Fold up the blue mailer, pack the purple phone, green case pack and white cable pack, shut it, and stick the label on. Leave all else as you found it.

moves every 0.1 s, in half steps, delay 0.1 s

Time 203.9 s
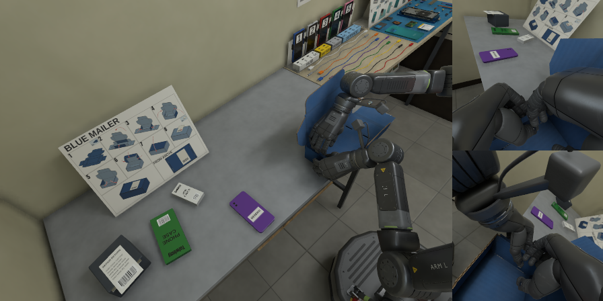C549 R563678388499600499424499435029t515524624i522570626m504567625r488570621l472572609e656638408 L555688382480572567590487542006t518470624i521447625m504451625r487451621l472451609e581673286

Rm499506502 L503510502t498492497
R502512501i499500500
hold
Rm500505501
Ri500498500
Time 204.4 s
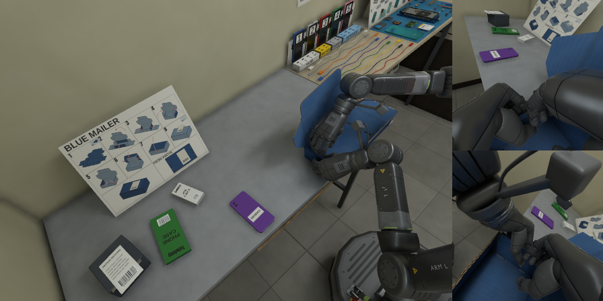C549 R563679388499600499424498435031t515524624i521571626m504570626r488570621l472572609e656638408 L555689382479572567590487542005t519468623i521446626m504451625r487451621l472451609e581673286

R502512501 L505508504
R502514501m500503500 L506510505
R504516501i500498499 L506512505t497494499i500503499
R504516501m500502500 L506512505
hold
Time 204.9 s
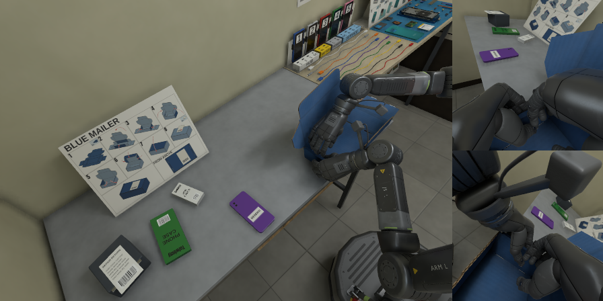C549 R563680388498600499424498435031t515524624i521570626m504571625r488570621l472572609e656638408 L555689382479572567590487542005t519468623i521446626m504450625r487451621l472451609e581673286

Rm501501501
hold
Rm501500502
hold
R508516503
R511516506m500500501 Lt496494498
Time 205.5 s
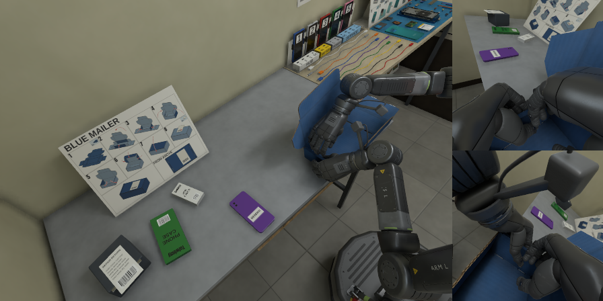C549 R563680388498600499424498435030t515524624i521569625m504570626r488570621l472572609e657638408 L555689382479572567590487542005t518468624i521446626m504451625r487451621l472451609e581673285

R512516507e506496505
R514516508m500499500
R513516510
R513516510
R511518506
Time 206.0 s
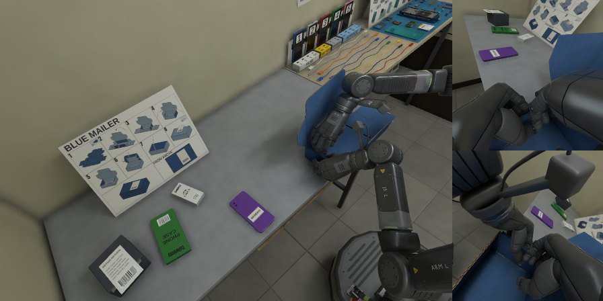C549 R564680390497600499424497435030t515524624i521569625m504569625r488570621l472572609e658638409 L556689382480572567590486542006t518470624i521447625m504451625r487451621l472451609e581673286

R508520503
R504522501
R504524501
R504526501
hold
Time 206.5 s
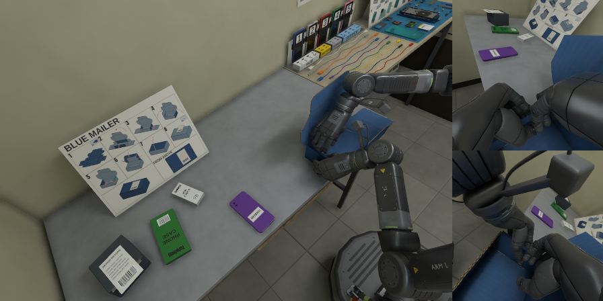C549 R565680390497600499424497435030t515524624i521569625m504569625r488570621l472572609e659638409 L556689383480572567590487542006t517471624i521448625m504452625r487451621l472451609e582673286

hold
hold
hold
R506490502t500499500i500502501m500502501r500502500l500501500
R509456505502502491500t500493500i500508501m500509501r500507500l500507500
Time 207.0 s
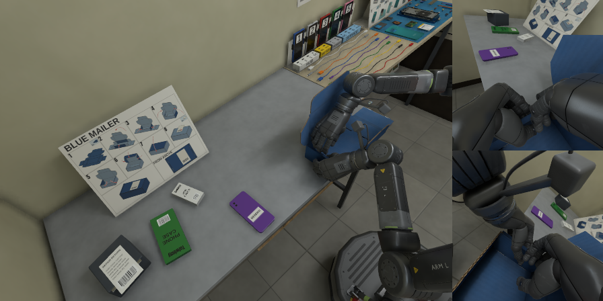C549 R565680390496600499424496435030t515524624i521569625m504569625r488570621l472572609e659638409 L556690382480572567590487542006t517471624i521448625m504452625r487451621l472451609e581673286

R526434516502508494500t500487500i500513500m500512500r500512500l501511500
R552432528502516497500t500484500i500516500m500515500r500516500l500516500
R580452541501526498500t500486500i500513500m500513500r500513500l501510500
R592470545500530500500
R590484538498534499500l500503499
